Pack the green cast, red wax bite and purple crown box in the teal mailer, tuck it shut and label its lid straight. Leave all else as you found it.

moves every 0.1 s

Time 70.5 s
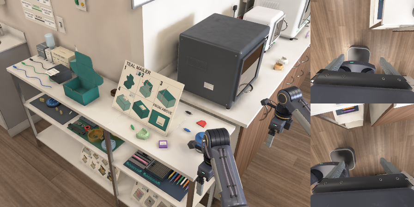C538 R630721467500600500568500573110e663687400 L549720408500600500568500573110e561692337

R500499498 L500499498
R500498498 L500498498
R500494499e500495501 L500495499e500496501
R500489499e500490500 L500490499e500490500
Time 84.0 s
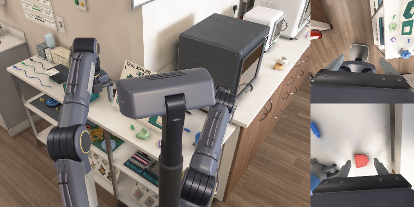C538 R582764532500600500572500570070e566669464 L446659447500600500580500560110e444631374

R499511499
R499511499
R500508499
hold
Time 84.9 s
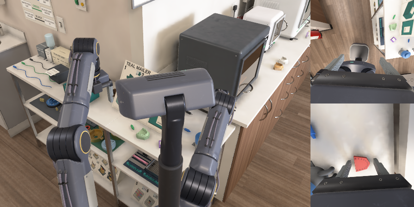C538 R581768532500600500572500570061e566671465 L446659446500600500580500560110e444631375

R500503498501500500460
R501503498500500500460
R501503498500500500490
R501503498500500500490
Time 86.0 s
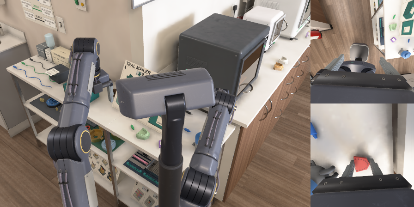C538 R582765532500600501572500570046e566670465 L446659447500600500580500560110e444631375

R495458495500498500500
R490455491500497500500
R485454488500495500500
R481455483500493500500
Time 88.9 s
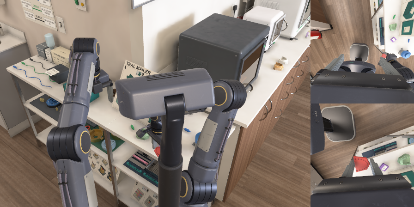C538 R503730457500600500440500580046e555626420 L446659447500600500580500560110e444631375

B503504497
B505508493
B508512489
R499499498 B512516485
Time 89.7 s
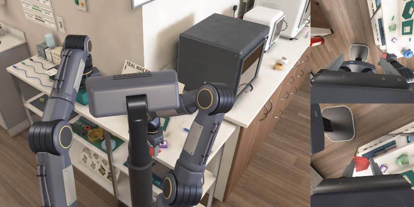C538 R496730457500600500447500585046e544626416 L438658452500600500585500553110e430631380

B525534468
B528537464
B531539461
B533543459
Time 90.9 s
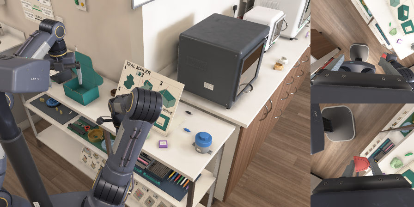C538 R464730466500600500485500599046e492626408 L408659484500600500599500514110e373631421

B547558443
B547558442
B546558442
B547560442
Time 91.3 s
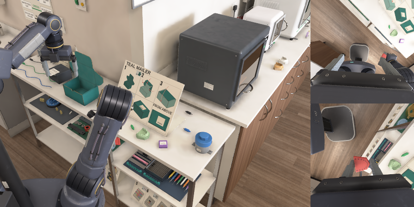C538 R450730474500600500505500600046e470626412 L400659502500600500600500495110e355631445

B547559443
B546557444
B546557444
B544556445
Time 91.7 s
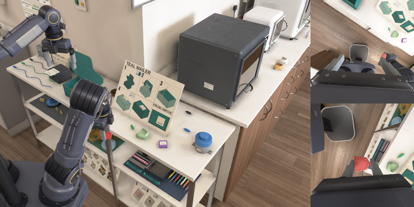C538 R441730483500600500520500598046e448626419 L395659518500600500598500480110e341631472

B542553448
B542552449
B540551451
B536547454
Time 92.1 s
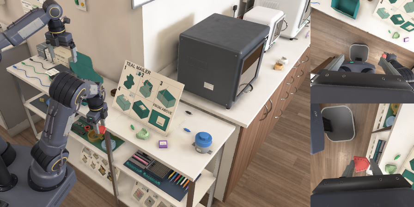C538 R432730494500600500537500593046e430626429 L393659537500600500593500463110e332631497

B535545456
B534544458
B532541460
B529538463
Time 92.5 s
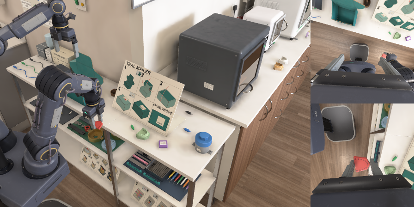C538 R427730503500600500548500588046e417626438 L394659550500600500588500452110e328631519

B526534468
B524531470
B521527473
B518524477
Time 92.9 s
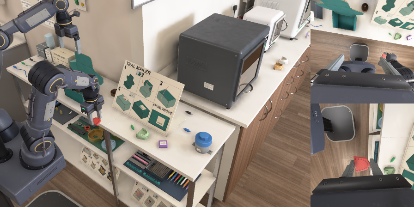C538 R425730508500600500555500584046e408626446 L395659558500600500584500445110e327631535

B514520482
B512516485
B508511489
B506508492
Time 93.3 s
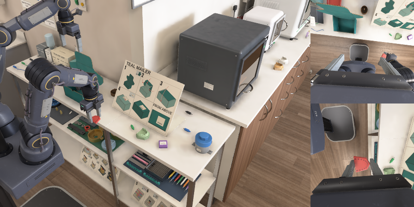C538 R423730512500600500559500581046e403626451 L396659563500600500581500441110e327631543

hold
hold
hold
hold
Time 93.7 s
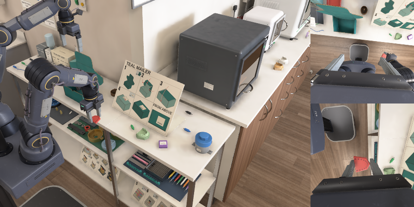C538 R423730512500600500559500581046e403626451 L396658563500600500581500441110e327631544

hold
R491501517 L483514506
R484504534 L468529511
R480505543 L459536515
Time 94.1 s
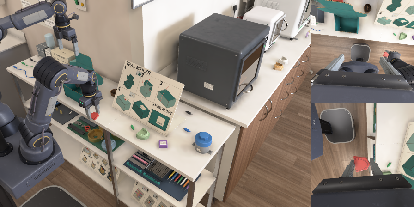C538 R419732522500600499559500581046e408628457 L388667567500600500581500441110e317627545

R480505544500501500500 L458538515
R480505546 L457540514
R479505546501501500500 L457540513
R479505547 L455541512
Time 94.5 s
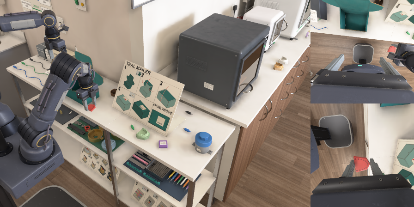C538 R411734542500600499560500580046e416633474 L370685573500600500581500441110e298623547

R480505546 L456539511
R480506545 L456539511
R479506545501501500500 L456540511
R479506546 L456539511
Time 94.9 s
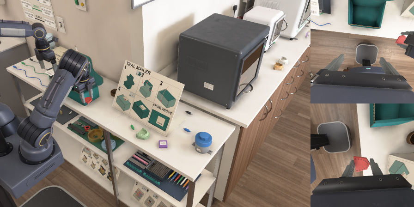C538 R402737563500600500561500579046e417639493 L351703579500600500581500441110e284623546

R480505546 L457539512
R480505545 L458539512
R480506544500501500500 L458539510
R480506545 L456541508
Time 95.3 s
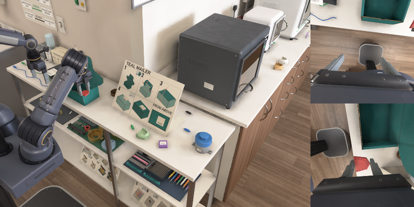C538 R394740583500600499562501579046e412648511 L332721584500600500581500441110e277624545

R480506545 L457540506
R480506545 L470526503
R481506544501501500500 L488510501
R487503530
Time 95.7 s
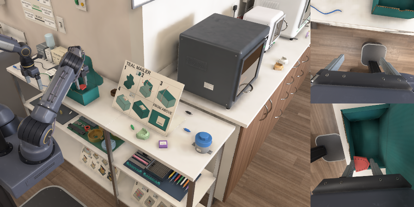C538 R385742602500600499562501578046e403660528 L322730586500600500581500441110e275624545

R495501512
R500499501
L500499498
hold
R500499499
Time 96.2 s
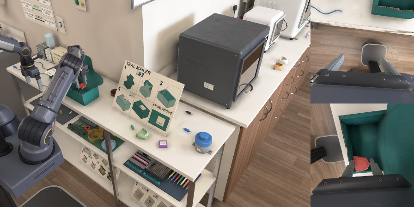C538 R385743604500600500562500578046e401662530 L322730586500600500581500441110e275624545

L500499498
R501499498
hold
hold
R501499499
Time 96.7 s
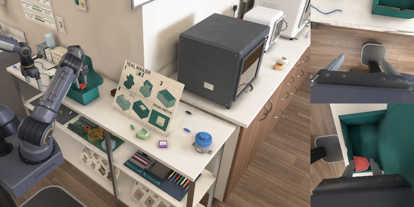C538 R385743604500600500562500578046e401662530 L322730586500600500581500441110e275624545

hold
R502504499
R507516500
R511529500501499500500
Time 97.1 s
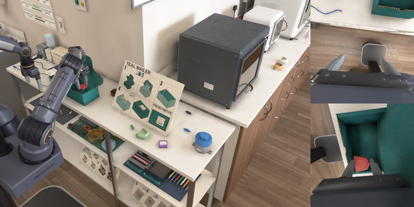C538 R387746604500600500562500578046e402664531 L322730586500600500581500441110e275624545

R508534500
R503535499
R500536498
R500532499e503520508
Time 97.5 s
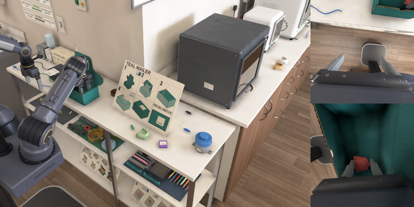C538 R389762604500600500562500579046e403671534 L322730586500600500581500441110e275624545

R500521499
R500511499500500500510
R500503498
hold
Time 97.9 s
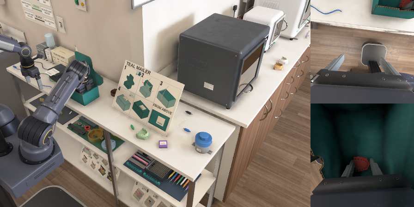C538 R389768604500600500562500579046e404675535 L322730586500600500581500441110e275624545

hold
hold
hold
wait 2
R500478499
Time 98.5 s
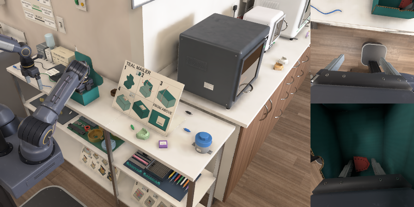C538 R389768604500600500562500579056e404675535 L322730586500600500581500441110e275624545

R500457499
R500446499
R501450496500501500531
R509461485500505500500
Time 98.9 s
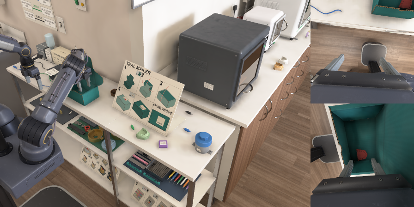C538 R389746603500600501563499578056e403665530 L322730586500600500581500441110e275624545

R519474472500510500500
R528488464500514500500
R533497459500515500500
R537502458500515501500
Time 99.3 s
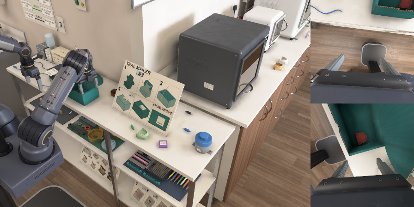C538 R402741588500600501577499564087e411653517 L322730586500600500581500441110e275624545

R538502460500515501500
R540502462499515500500e520490471
R540503464499515500500 L500499499
R541503466500515500500
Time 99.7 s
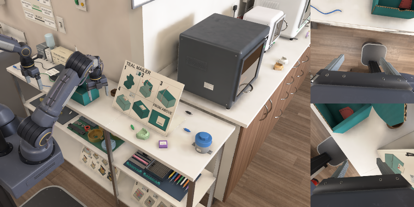C538 R419743572500600500590500544087e419647504 L322730586500600500581500441110e275624545

R542503465500516500500
R543503465500517500500
R542503466500518500500
R543503465499520500500
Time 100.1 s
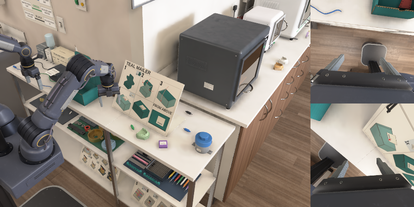C538 R437744557500600501598500519087e424644492 L322730586500600500581500441110e275624545

R542503466499521500500
R542503465500522500500
R541503465500523500500
R541502464500523500500
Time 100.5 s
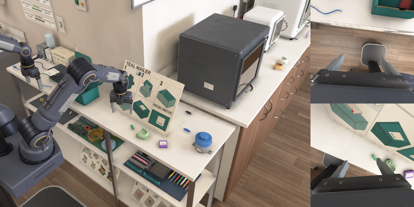C538 R456746542500600500599501485087e427644484 L322730586500600500581500441110e275624545

R541502465500522499500
R540503466500522499500
R541503466500521500500
R541505467500520500500
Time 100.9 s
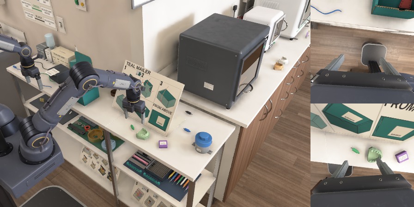C538 R474748527500600500589500454087e430645478 L322730586500600500581500441110e275624545

R539509468500519500500
R525521479500511500500
R512531489500504500500
R503521497
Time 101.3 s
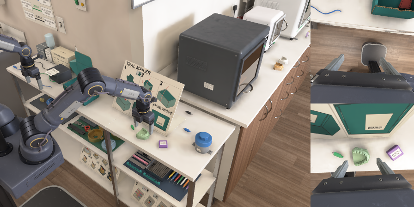C538 R484758519499600500581501442087e436651477 L323730586500600500581500441110e275624545

R499506499500500499500
hold
hold
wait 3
R499500500
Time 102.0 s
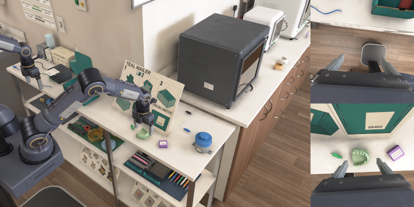C538 R483758519500600500581500442087e437652477 L322730586500600500581500441110e275624545

hold
R499499500
hold
hold
R499515501
